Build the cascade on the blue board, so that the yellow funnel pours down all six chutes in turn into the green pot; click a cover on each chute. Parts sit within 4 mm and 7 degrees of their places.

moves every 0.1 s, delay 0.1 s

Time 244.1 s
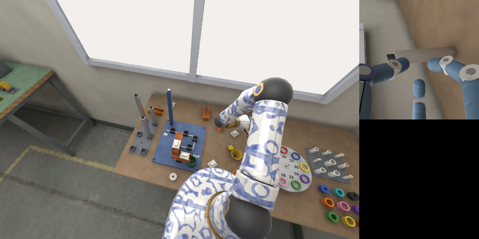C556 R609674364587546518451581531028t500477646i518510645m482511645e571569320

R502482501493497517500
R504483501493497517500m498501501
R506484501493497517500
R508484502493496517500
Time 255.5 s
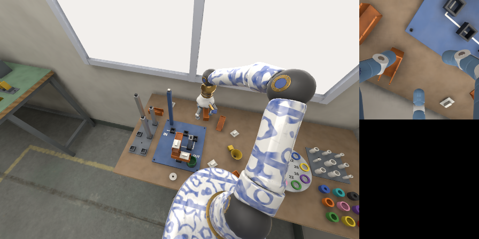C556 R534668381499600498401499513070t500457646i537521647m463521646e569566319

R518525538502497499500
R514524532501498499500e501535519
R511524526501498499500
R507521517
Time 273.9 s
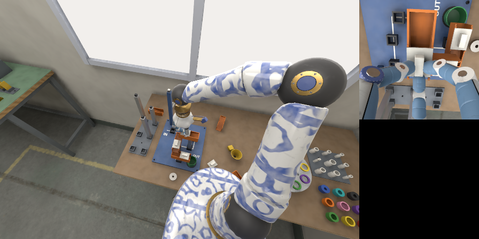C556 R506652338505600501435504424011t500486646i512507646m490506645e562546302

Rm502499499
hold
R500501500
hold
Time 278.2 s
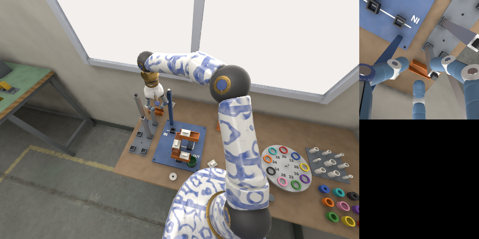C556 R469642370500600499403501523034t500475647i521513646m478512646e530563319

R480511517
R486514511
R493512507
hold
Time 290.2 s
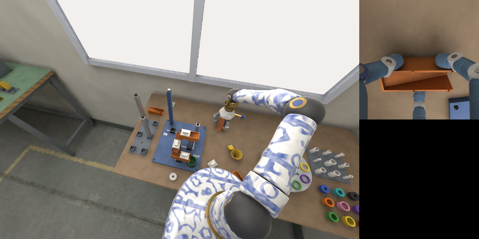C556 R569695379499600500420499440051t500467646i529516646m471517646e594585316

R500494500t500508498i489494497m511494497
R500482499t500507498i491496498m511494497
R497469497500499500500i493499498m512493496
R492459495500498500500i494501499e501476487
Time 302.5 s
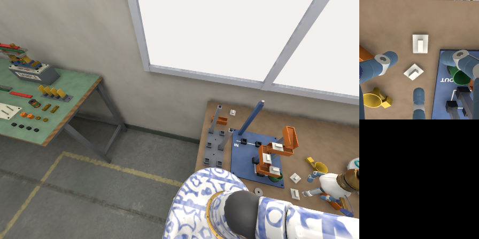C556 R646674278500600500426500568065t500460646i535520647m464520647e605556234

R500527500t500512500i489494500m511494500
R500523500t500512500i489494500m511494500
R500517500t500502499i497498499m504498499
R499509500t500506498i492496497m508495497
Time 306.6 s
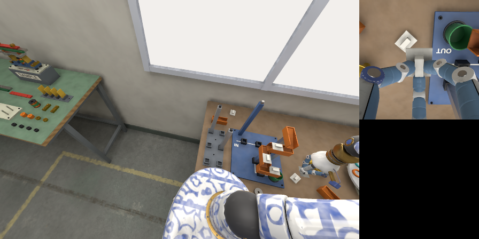C556 R646665302500600500427500568011t500486646i512507646m489506646e607555248

R498461533i493495496
R496462532
R492462530
R489463528
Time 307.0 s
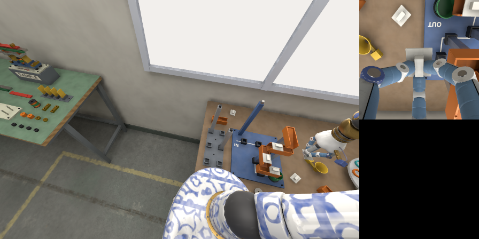C556 R644650315500600500427500568011t500486646i512507646m489506646e605553252

R486467523500501500500
R483473518
R481479514
R481486510
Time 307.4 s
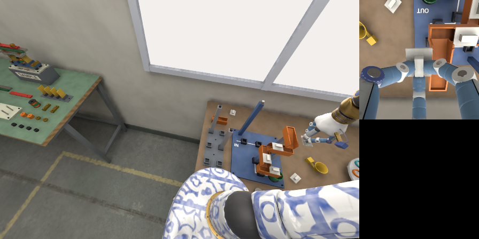C556 R638637324500600500428500569011t500486646i512507646m489506646e599548257

R484497507
R488506505
R493512503e505504501
R497515501
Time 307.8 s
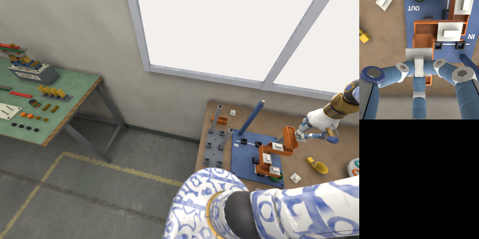C556 R631637327500600500427500569011t500486646i512507646m489506646e597546259

R500510500
hold
hold
R500500500
hold
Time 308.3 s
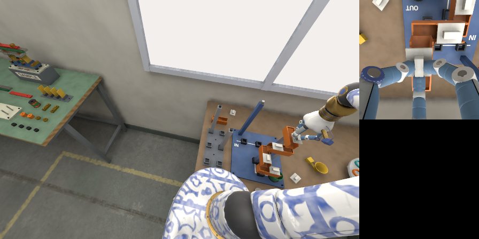C556 R631640327500600500428500569011t500486646i512507646m489506646e598547259

R498502503499500501500i493494496m505496497
R497503505
R499505504499501501500
R500505501
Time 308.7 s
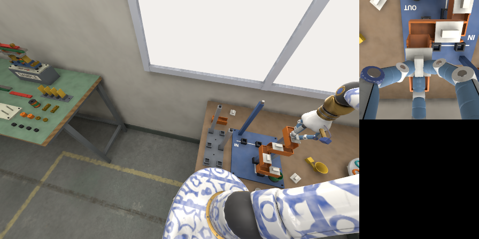C556 R630641328499600499428500569011t500486646i512506646m489506646e598548260

R500505500500500500500
R500505500
R500505500501500500500
R500504499502500499500
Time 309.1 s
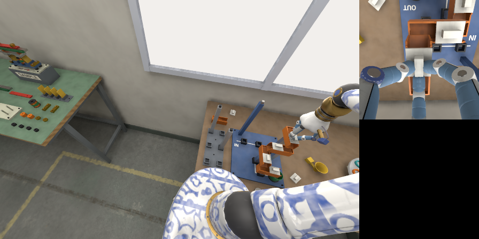C556 R630643328498600499428500569011t500486646i512506646m489506646e600549261

R499506499504500499500
R499508499506500499500
R500510499506500499500
R500513500505500499500i493497497m507496497
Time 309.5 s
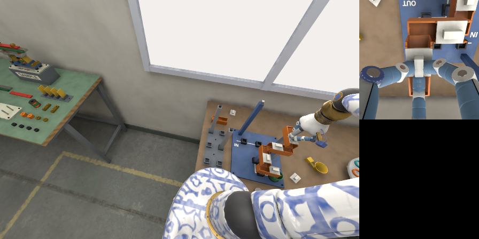C555 R630644328501600506428496569010t500487645i512506645m489506645e598547258

R500515501
R501517501
R501517502
hold
R501512502499500502500
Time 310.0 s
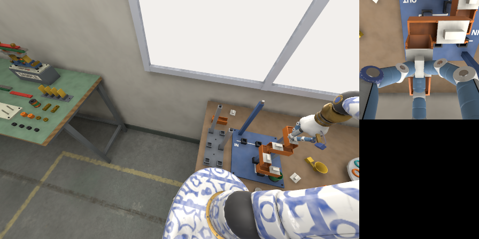C555 R631644329502600508428496569010t500487645i512507645m489506645e598547258

R501507502497500502500
R501502503495500502500
R500498503494500502500
R500497502495500502500
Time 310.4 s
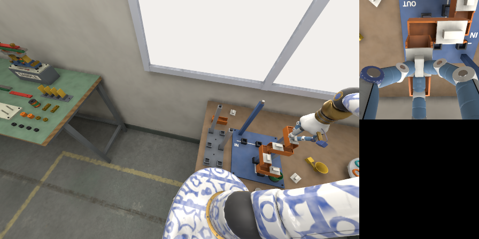C556 R630643328499600501428499569011t500486646i512507646m490506646e599548260

R500496500
R500497500
hold
hold
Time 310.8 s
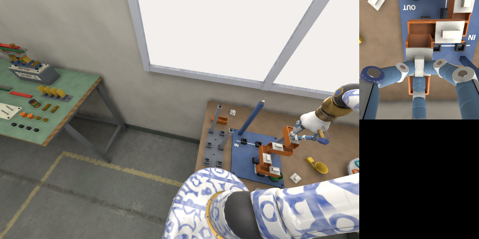C556 R630642328498600499428499569011t500486646i512507646m489506646e599548261

hold
R500501500
R500502500
hold
Ri493495496m507496496
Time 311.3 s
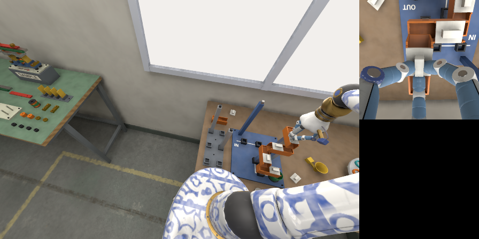C556 R630643328498600499428499570011t500486646i512507646m489506646e599548261

hold
hold
Rt500503499i497497498m504498498
Rt500501500i500501500m500500501
Rt500499500i501501500m499501500
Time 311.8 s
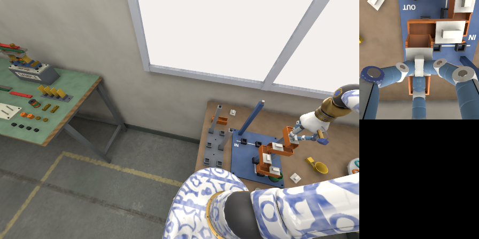C556 R630643328498600499428499569012t500486646i513507646m489506646e599548261

Rt500498500i501501500m498501500
Rt500498499i502501499m498501499
Rt500497500i502501500m497501500
Rt500492500i507504500m491505500
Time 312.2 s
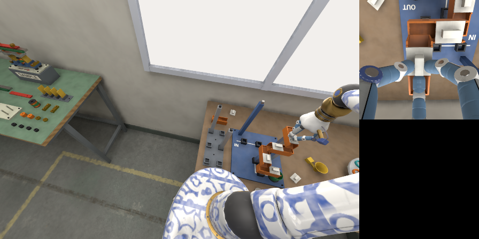C556 R630643328498600499428499569017t500483646i515509646m487507646e599548261

hold
Rt500494500
Ri503501501
R500495500
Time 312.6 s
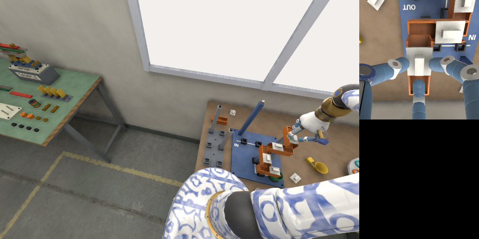C556 R630643328498600499428499569033t500475646i521512646m479512646e599548261

R499484500
R494479500499502500500
R487481501500504500500
R477485503500506500500
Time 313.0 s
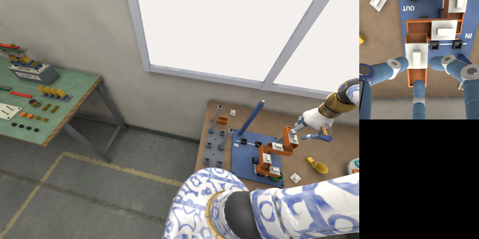C556 R628637328498600498430500571034t500475646i522512647m479512646e597546261

R466489504500507500500e479486499
R456492506500509500500e475484500
R450494506500510500500e470483502
R448496507500510500500e467484503
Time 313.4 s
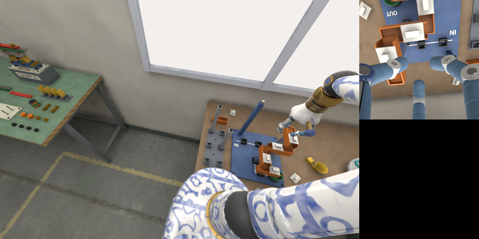C556 R609632330499600499440500580034t500475646i522512647m479512646e583538261

R447497506500511500500e467486504
R447498506501511500500e468487504
R447498507501510500500e469489504
R447500507500510501500e471493504
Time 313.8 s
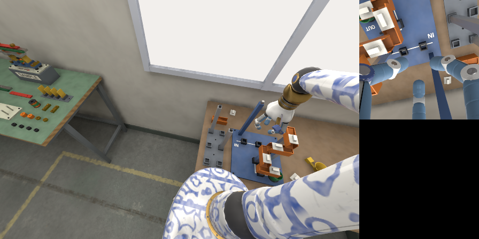C556 R587631333501600500454501589034t500475646i522512647m479512646e569532262

R448502507500510501500e475495504
R454505506501510501500e482497504
R461508505501508501500
R472511504500506501500
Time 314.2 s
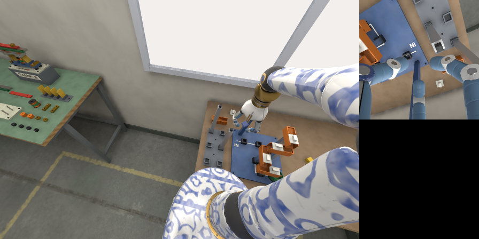C556 R568633335501600500466500594034t500475646i522512647m479512646e561530264

R482514502500505501500
R490512501
hold
R500501500500501500500
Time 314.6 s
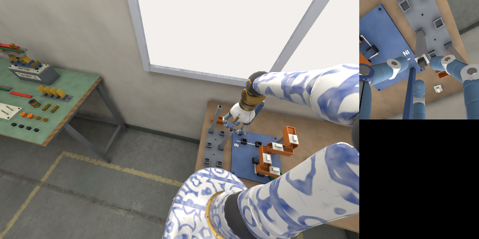C556 R561638335500600500471500596034t500475646i522512647m479512646e562531267

hold
hold
hold
R500504503
R500509505
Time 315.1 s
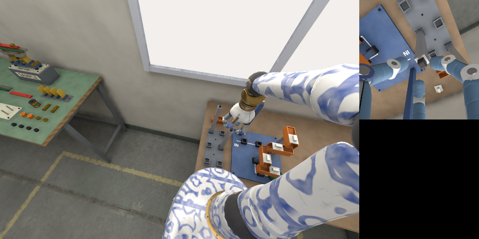C556 R561638335500600500472500596034t500475646i522512647m479512646e562531267

R500515504
R500518501
R500518500
R500517500
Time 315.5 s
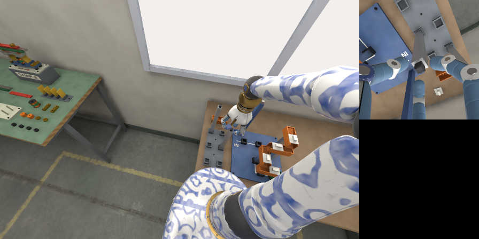C556 R561645337500600500472500596034t500475646i522512647m479512646e569534272

R500515500
R500511500
R500505500
hold
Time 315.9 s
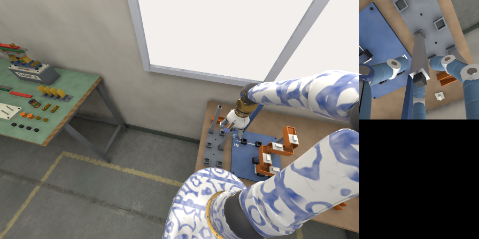C556 R561650337500600500472500596034t500475646i522512647m479512646e571536275

hold
R500500500
Rt500502501i497499500m502499501
Rt500507501i495497500m507497501
Rt500510500m504498500
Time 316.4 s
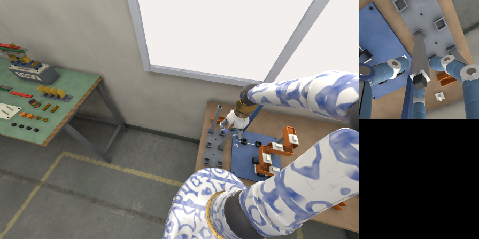C556 R561651337500600500472500596029t500478647i520511647m481511647e571536275

Rt500506500i495497500m506497500
Rt500501500i495497500m501499500
Rt500503498i496498498m506495497
Rt500507496i493496495m510493494
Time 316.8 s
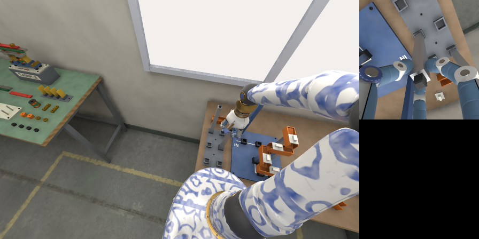C556 R561651337500600500472500596022t500482647i515509647m483511648e571536275

Ri494497496
R500498500
R500488500t500506498m508494496
R501477500
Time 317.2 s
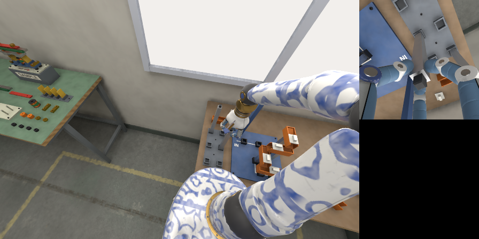C556 R561650337500600500472500596019t500483646i515508646m484510647e571535275

R504471500i495498498
R508471500e490493485
R518475501t500508497i493497497m509492495e496496488
R528480502t500508496i492497496m510491494
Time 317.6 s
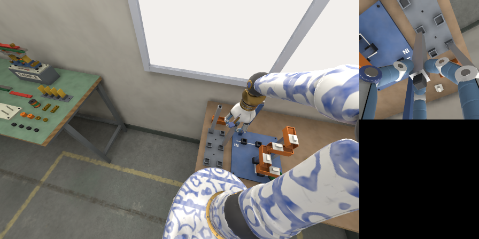C556 R564638337500600500472500596020t500483647i515508646m484510647e566532269

R537485503t500509496i491496496m511491494
R545489504
R551493504
R553497504
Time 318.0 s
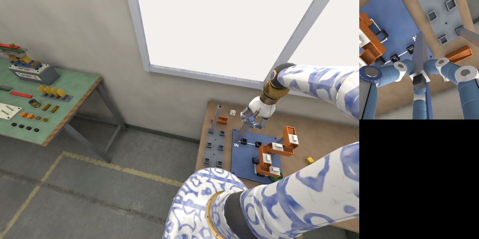C556 R581632339499600500472500596019t500483646i514508646m484510647e569533266

R552500504
R551503504e531515503
R547505503e530516503
R542508503
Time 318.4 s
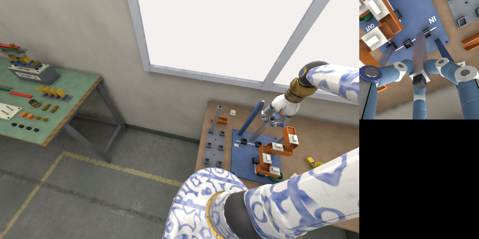C556 R604632341499600500472500596019t500483646i514508646m484510647e582538268

R532511503
R524513503
R514515502
R506516500
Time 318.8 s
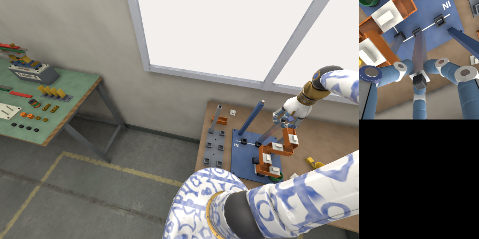C556 R617638342499600500472500596019t500483646i514508646m484510647e593546270

R501510500i492497496m511490494
hold
hold
hold
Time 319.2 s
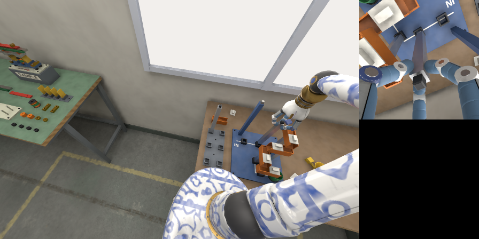C556 R618641342500600500472500596019t500483646i514508645m484510647e594546271

hold
R502501499500498500500
R503503498500497500500
R503504498500497500500
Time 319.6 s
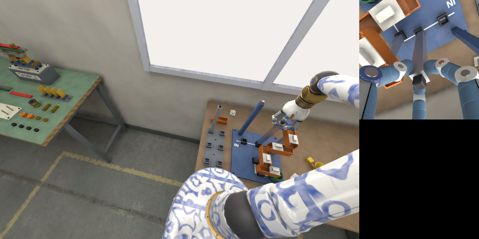C556 R618642342500600500470500595019t500483646i514509645m484510647e594546271

R502503499500497500500
R501503500i493497497
R501503500
R500504500
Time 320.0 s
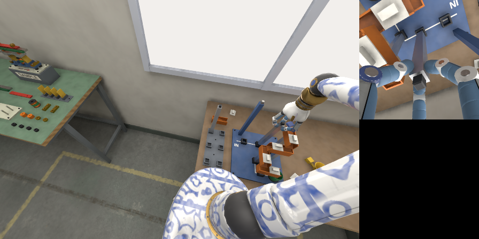C556 R619643342500600500467500594019t500483646i514509646m484510647e596547271

R500504500
hold
R500500500
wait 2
R498503500500500499500
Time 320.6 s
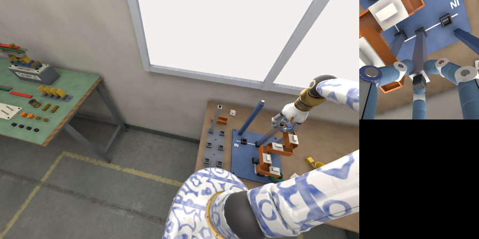C556 R619645342500600500467500594019t500483646i514509646m484510647e596548271

R496507501500500498500i494497497m511490493
R495509501499500498500
R497509501
R499506500
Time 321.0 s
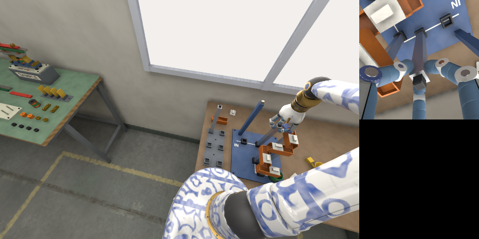C556 R617648342502600499467501594019t500483646i514509646m484510647e596548273

R500503500
R499501500
hold
R500501500
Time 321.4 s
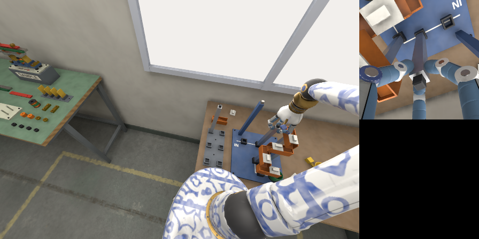C556 R617649342502600499467501594019t500483646i514508645m484509646e596548273

hold
Rt500507497i496498498m508493495
Rt500502499i499499500m503497499
R500500500t500499500i501500500m499500500
Rt500499500i501501500m499500500
R500498500t500498500i502501500m499501500
R500488500t500498500i502502500m498501500
R500477500t500494500i505503500m495503500
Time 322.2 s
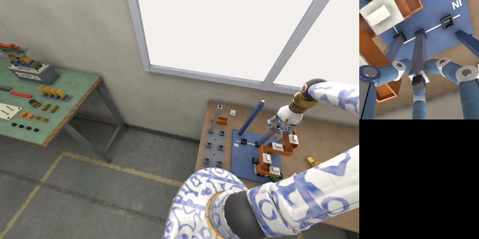C556 R617648342502600499467501594024t500480647i516509646m482511647e595548273

R500467499t500489500i510506501m491505500e490490491
R502462497t500485500i514508501m487507500e489490489
R506464494500501500500t500483500i517509501m485508500e490491489
R509471490t500487500e492492489
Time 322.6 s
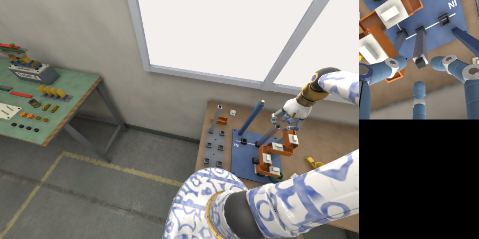C556 R618634341502600500467501595049t500467647i527516647m472517647e590543268

R515480485t500493500
R519488480
R523497475
R526506471
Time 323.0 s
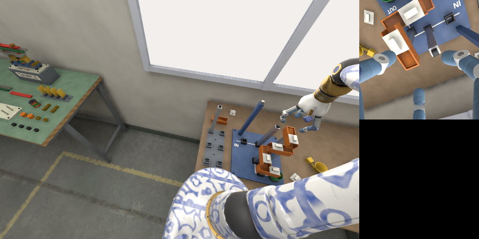C556 R625626334502600500468501595069t500457647i537521647m463521647e589541263

R529515468
R532521466500501500500
R532524465500504500500e515509484
R532527465500506500500
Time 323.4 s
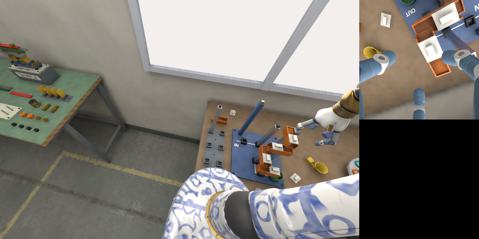C556 R638633320502600500469500595070t500457647i537521647m463521647e594544256

R531528466500506500500
R531528467499506500500
R530529467499506500500
R530530467500506499500
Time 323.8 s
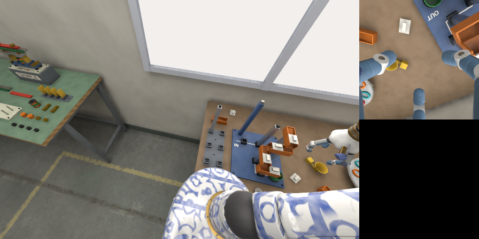C556 R651644307501600500477500597070t500457647i537521647m463521647e600548252

R530530468500506499500
R529530468500507500500
R529531468500507500500e519524486
R529531468500506500500
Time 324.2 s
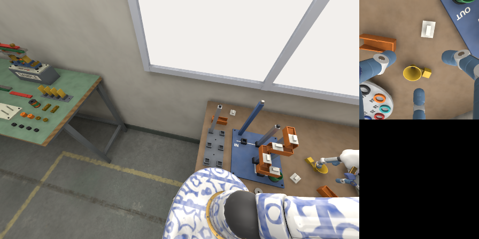C556 R665659292500600500488500599070t500457647i537521647m463521647e610560246

R528532469500506500500
R527533471500506499500
R523531475500505499500
R518529481500505499500
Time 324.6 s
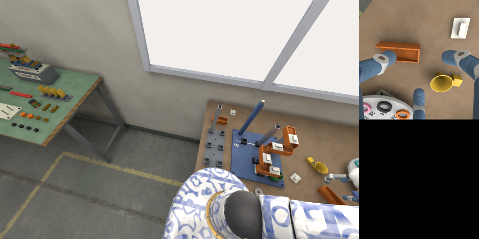C556 R678673279500600500497500600070t500457647i537521647m463521647e618571242

R511525488500504499500
R506520493499502500500
R502511497499501500500
hold
